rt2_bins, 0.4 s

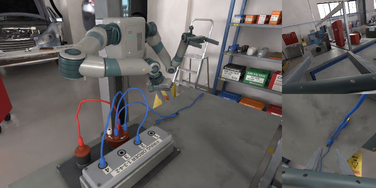R 521 -184 121, 16 47 -87, -98 -4 -21, 44. L 553 270 379, 85 -52 -7, -52 -85 -10, 128. Base. Camera 913 -937 573, -55 71 -44, 79 62 1

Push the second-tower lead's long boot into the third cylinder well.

0 135 140 101 139 142 104 167 128 128 128 128 128 128 0 128 128 128
